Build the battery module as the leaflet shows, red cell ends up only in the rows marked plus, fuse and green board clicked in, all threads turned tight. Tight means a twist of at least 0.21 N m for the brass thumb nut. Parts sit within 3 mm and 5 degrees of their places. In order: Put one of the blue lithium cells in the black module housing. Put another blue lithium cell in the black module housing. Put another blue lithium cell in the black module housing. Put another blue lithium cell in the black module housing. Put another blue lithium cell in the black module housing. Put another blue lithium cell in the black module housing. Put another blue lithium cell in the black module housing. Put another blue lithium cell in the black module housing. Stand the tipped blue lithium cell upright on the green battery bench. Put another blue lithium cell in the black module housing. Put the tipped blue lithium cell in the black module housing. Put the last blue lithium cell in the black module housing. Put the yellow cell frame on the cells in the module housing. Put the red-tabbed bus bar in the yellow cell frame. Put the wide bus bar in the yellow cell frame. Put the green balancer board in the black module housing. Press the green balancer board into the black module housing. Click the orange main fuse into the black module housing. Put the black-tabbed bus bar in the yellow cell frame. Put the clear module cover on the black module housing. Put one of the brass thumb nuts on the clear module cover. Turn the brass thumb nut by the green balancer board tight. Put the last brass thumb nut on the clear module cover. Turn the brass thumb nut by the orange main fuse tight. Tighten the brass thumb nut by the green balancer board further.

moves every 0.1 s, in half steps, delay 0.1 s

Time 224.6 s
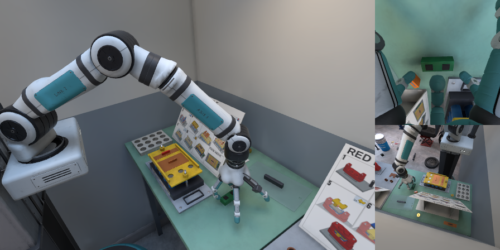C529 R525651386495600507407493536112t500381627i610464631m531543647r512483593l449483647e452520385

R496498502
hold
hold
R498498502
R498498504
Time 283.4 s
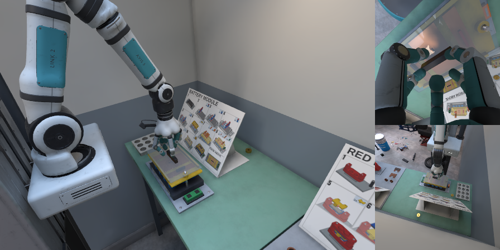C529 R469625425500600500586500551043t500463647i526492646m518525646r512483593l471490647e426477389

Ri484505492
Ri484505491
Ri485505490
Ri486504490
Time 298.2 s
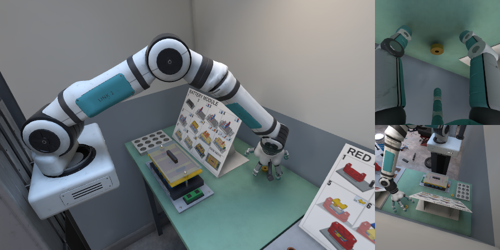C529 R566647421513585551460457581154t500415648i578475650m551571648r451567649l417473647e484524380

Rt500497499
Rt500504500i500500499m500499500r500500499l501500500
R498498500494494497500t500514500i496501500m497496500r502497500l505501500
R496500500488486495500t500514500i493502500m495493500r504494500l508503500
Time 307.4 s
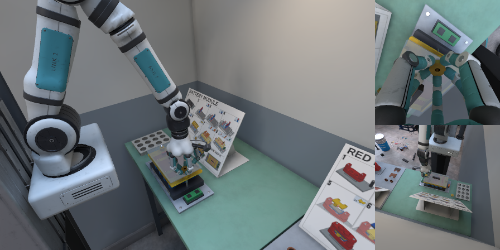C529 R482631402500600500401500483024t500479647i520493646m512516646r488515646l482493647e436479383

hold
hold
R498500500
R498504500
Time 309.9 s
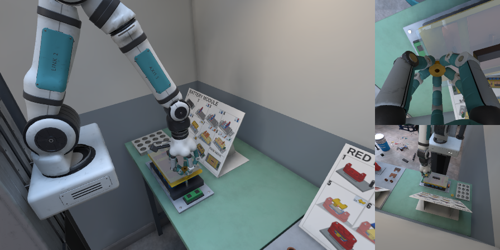C529 R483631402500600500580501560024t500480646i519494646m511516646r488516646l481493647e437480383

R496500500500606500500m491487492
R496500500500604500500
R496500500500604500500
R496500500500606500500
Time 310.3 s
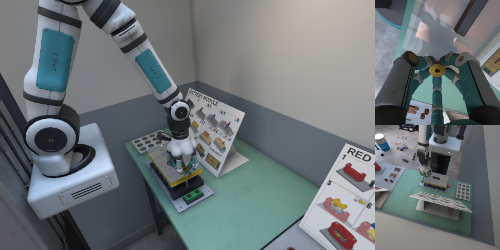C529 R483631402499600499600501496024t500480646i519494646m511516646r488516646l481494647e437480383

R496500500500606498500
R496498500500606498500
R496498500502606500500t501512494i484502492m491486491r509487492
R496500500502606500500
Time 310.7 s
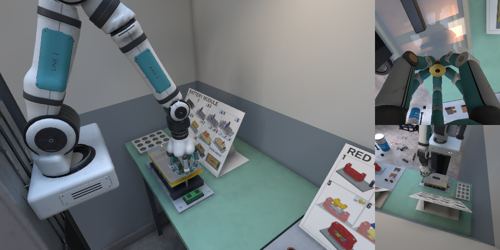C529 R483631402500600500560500420024t500480646i519494646m512516646r488516646l481494646e437480383

R496498500500606500500
R496498500500606500500
R498500500500606500500
R498498500500606500500
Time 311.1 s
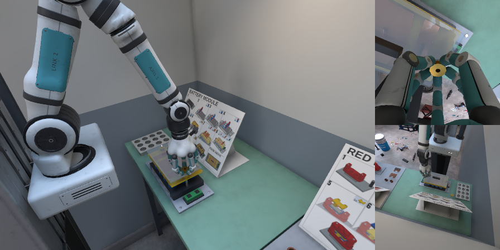C529 R482631402500600500495500400024t500480646i520493646m513516647r488516646l482494646e437480383

R498498500500604500500t501512494m489487491
R498498500500604500500
R498498500500598500500
R498498500500564500500
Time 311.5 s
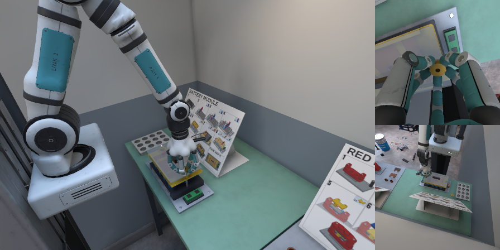C529 R482631402500600500422500438024t500480646i520493646m513516646r489516646l482494646e437480383

hold
hold
hold
R498498500500496500500t500506497i491502496m494493495r504493496l508502496
R498498500500490500500t500499500i499500500m500499500r500499500l501500500
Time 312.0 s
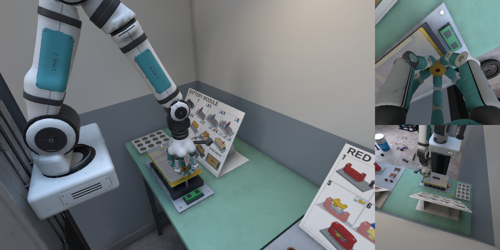C529 R482631402499600500415499447024t500480646i520493646m513516646r489516646l482494646e437480383

R498498500500488500500i501500500m500501500r500501500l499500500
R498500498502480500500m500501500r500501500
R498500498502448500500t500500499i500499499m500500499r499501499l499500499
R498500498500416500500t500499500m501500500r499501500l499500500
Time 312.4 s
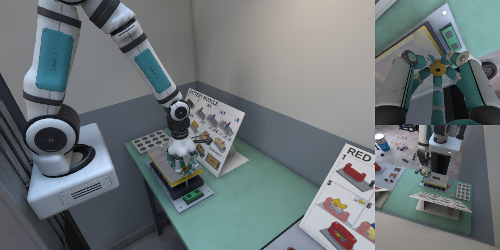C529 R482631402499600500424500435027t500478647i522493647m513517647r488517647l480493647e437480383

R498498500500398500500t500495500i503498500m504504500r497504500l495499500
R500498500502396500500t500494500i505498500m504505500
R500498498502396500500t500497500m502504499l495499500
R500498496500396500500i501500500m500502500r498502500
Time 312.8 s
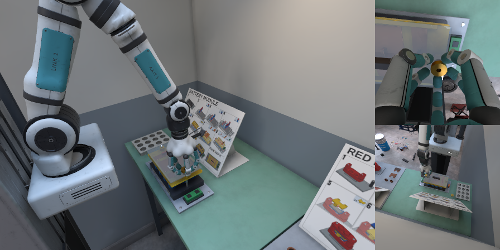C529 R482631402499600500488500401037t500473647i526491647m517521647r485520646l476492646e437480383

R498498498500396500500m499500500
R498498498502396500500i499501500
R498498498502396500500
R500498498500396500500
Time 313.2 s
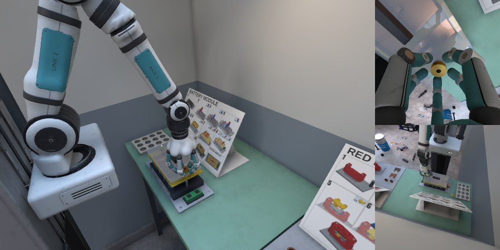C529 R482631402499600500561500421038t500473647i526491647m516522647r484522646l474492646e437479383

R500498498500396500500
R498498498502396500500
R498498498502396500500
R500500498500396500500
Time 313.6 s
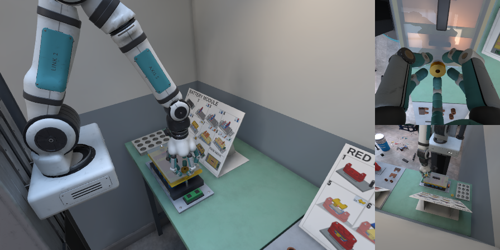C529 R482631402499600500597501477038t500473647i526492647m516522647r484522646l474492646e437479383

R500500498500396500500
R498498498500396500500
R498498498500396500500
R498498498500396500500
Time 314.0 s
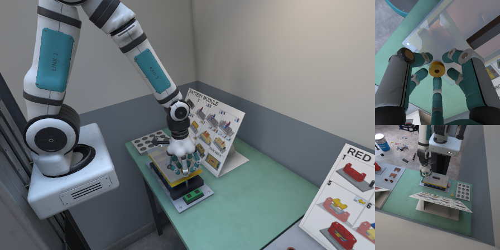C529 R482631402499600500586501552038t500473647i526492647m516522647r484522646l474492646e437479383

R500498498502396500500
R500498498502396500500
R498498498500396500500
R498498498500394500500
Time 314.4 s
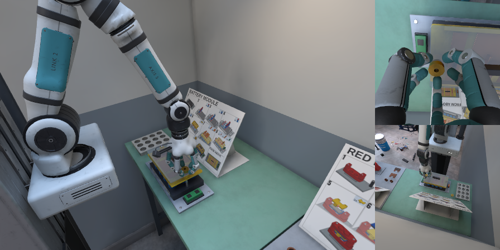C529 R482631402499600500515500599038t500473647i526492647m516522647r484522646l474492646e437479383

R498498498500396500500
R500500498500396500500
R498500498502396500500
R498498498502396500500
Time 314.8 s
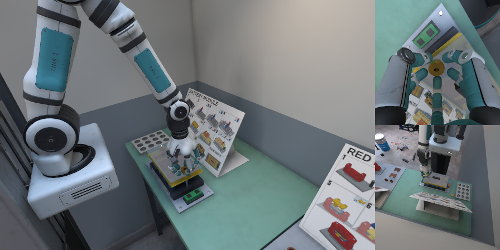C529 R482631402499600500441500580038t500473647i526492647m516522647r484522646l474492646e437480383

R500498498500396498500
R500498498500396498500
R498498498500396500500
R498498498500402500500
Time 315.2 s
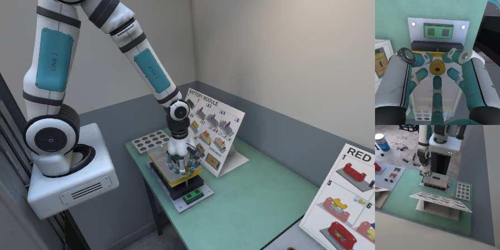C529 R482631402500600500403500525038t500473647i526492647m516522647r484522646l474492646e437479383

R498498498500438500500
hold
hold
hold
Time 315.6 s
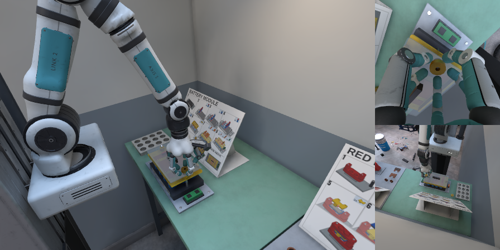C529 R482631402500600499402500479038t500473647i526492647m516522647r484522646l474492646e436479383

R500500498502504500500t500503500i497501500m498497500r502498500l503501500
R500500498502510500500t500505500i495502500m497496500r503497500l504501500
R500498496500512500500t500505500m497496500r503497500l504501500
R500498496500510500500t500505500i495502500m497496500r503496500l505501500
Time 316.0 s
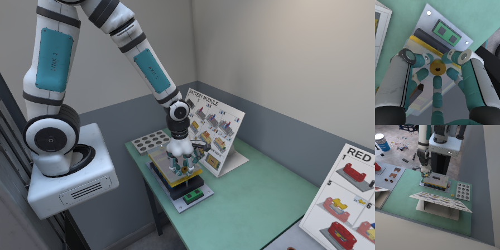C529 R482631402500600500402500482033t500476647i524492647m515520647r485520646l476493647e437479383

R500498498502510500500t500505500i495502500m497496500r502496500l505501500
R498498498502518500500t500500499i499500500m497496500r502496500l505501500
R498500498500550500500t500499499m500500499r499500500l503501500
R498500498500584500500t500506497i492503496m495494496r504495497l506502497
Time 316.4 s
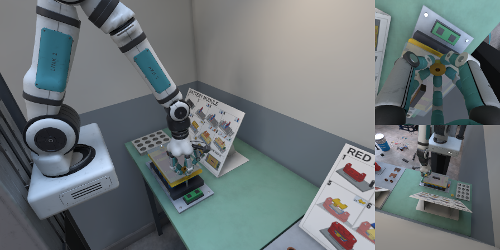C529 R483631402500600501400500492027t500479647i521493648m513517648r487517647l480493647e436479383

R498500498500600500500t500511496i486505493m492490493r507491494l511504493
R498500498500604502500t500515494i481507490m488486491r510486491l517505490
R498498498500604502500t500513494
R498498498500604500500l516504491
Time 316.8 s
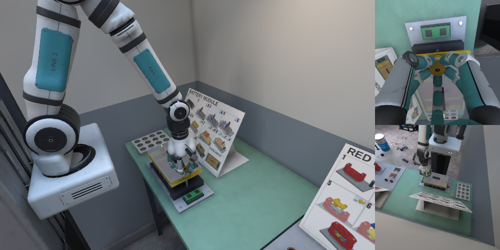C529 R483631402500600501424499565024t500480647i519494647m512516646r488516646l481494646e437479383

R498498500500602500500i483505491m489486491
R498498500500602502500
R498498498500604502500
R498498498500604500500
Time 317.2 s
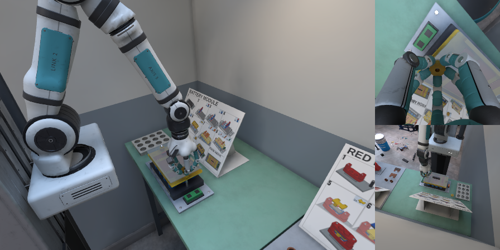C529 R483631402500600501481499598024t500480647i519494647m512516647r488516646l481494646e437479383

R498498500500604500500
R498498500500604500500
R498498498500604500500
R498498498500604500500
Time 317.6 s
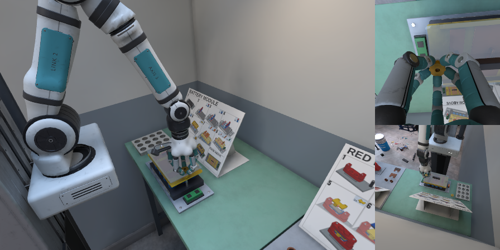C529 R483631402500600500563500578024t500480647i519494647m512516647r488516646l481494646e437479383

R498498500500604502500
R498498500502604502500
R498498498500604500500
R498498498500604500500
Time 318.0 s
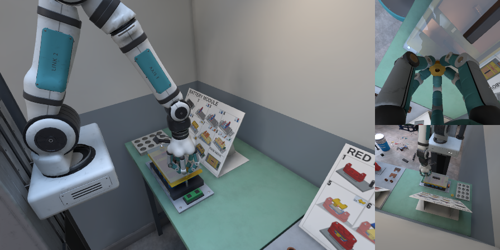C529 R483631402499600500598501521024t500480647i519494647m511516647r488516646l481494646e437480383

R498498500500604500500
R498498500500604500500i483504491r510487491l517504491
R498498498500604500500
R498498498500604500500
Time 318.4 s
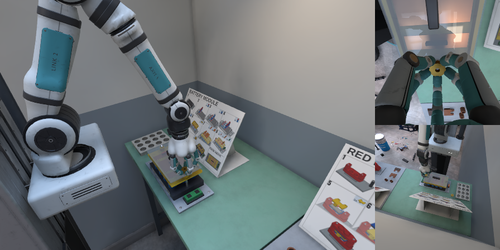C529 R483631402500600500584501447024t500480647i519494647m512516647r488516646l481494646e437479383

R498498500500604500500
R498498500500602500500
R498498498500602500500
R498498498500604500500
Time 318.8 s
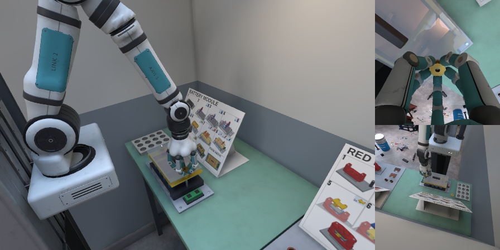C529 R483631402500600500514500401024t500480647i519494647m512516647r488517646l481494646e437479383

R498498500500604500500
R498498500500604500500
R498498498500604500500
R498498498500596502500
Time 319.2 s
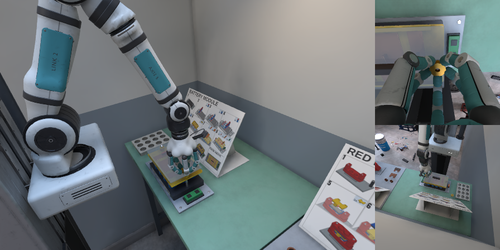C529 R483631402500600500440500420024t500480647i519494647m512516647r488517646l481494646e437479383

R498498498500562502500
hold
Rt500511495i485503492m490489492r508489493l514502492
Rt500509496i488502494m491491494r507491495l512502494
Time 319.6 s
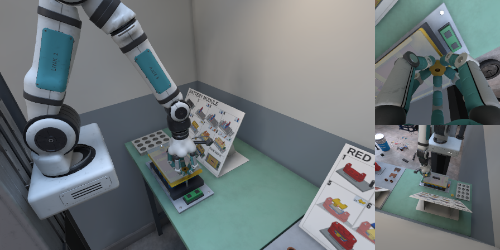C529 R483631402499600500415500447024t500480647i519494647m512516647r488516646l481494646e437480383

Rt500507497i491502496m493493496r505493496l509501496
R498498498500496500500t500503499i497501499m498497499r502498499l503501499
R498498498500492500500t500500499i500501500m501500500r500500499l500501500
R498500498502488500500i500500499r500501500l500500499
R498500498502480500500t500499499i500500499m500500499l500500499
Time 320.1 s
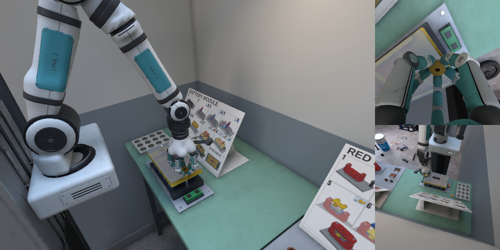C529 R483631402499600500417500444026t500479647i521494648m513517647r488517647l480493647e437479383

R498500498500450500500t500499500i500499500m500501500r500501500l499500500
R498498500500416498500t500497500i502498500m502502500r498502500l497500500
R500498500500400498500t500494500i506497500m504505500r497504500l494499500
R500498498500396500500t500495500i505498499m504505499l495499500
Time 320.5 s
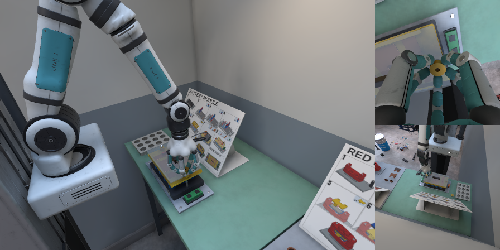C529 R482631402500600500443500418029t500477647i522493647m513519647r487518646l479493647e437479383

R498500498500396500500t500498500i503499499m502503499l497499500
R498498498502396500500
R498498498502396500500
R500498496500396500500
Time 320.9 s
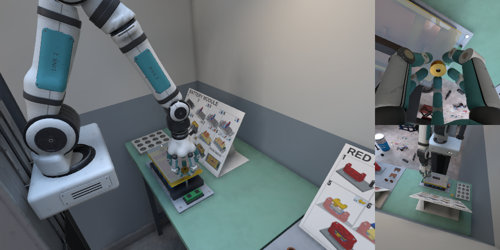C529 R482631402500600500517500401038t500473647i526492646m516522646r485522646l474492647e437479383

R500500498500396498500
R500498498502396500500m499500500
R498498498500396500500
R498498498500396500500
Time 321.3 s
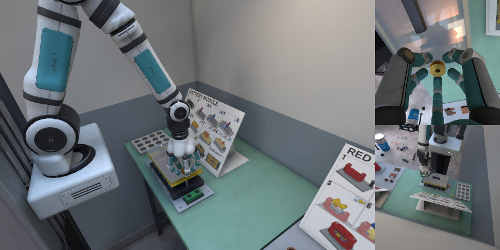C529 R483631402500600501581501442038t500473647i526492646m516522646r485522646l474492647e437480383

R498500498500396500500
R500500498502396500500
R500498498502396498500
R500498498500396498500
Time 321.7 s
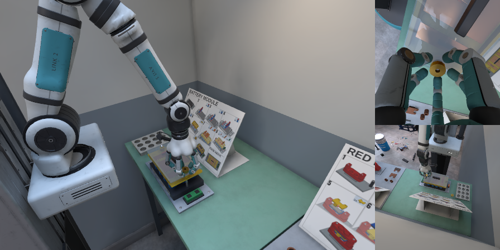C529 R483631402499600501597500525038t500473647i526492646m516522646r485522646l474492647e437479383

R498498498500396500500
R498498498500396500500
R498498498500398498500
R498500498500398498500
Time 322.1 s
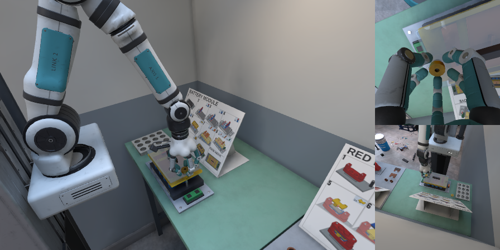C529 R483631402499600501560500580038t500473647i526492646m516522646r485522646l474492647e437479383

R498500498500396500500
R500498498500396500500
R500498498500396500500
R498498498500396500500
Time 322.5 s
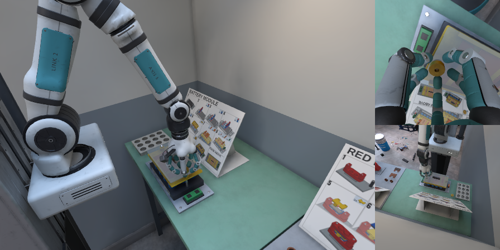C529 R483631402500600500487500599038t500473647i526492646m516522646r485522646l474492647e437479383

R498500498500396500500
R500498498502396498500
R500498498502396498500
R498498498500396500500
